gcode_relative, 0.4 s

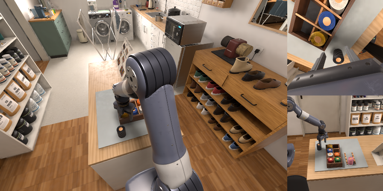R 478 105 129, 0 0 -100, -66 -75 0, 66. Base. Camera 19 130 749, 68 -21 -70, -29 -96 0

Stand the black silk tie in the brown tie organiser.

G91 G1 X-39.3 Y37.2 Z-16.6 A-0.2 B0.2 C1.1 S65.7
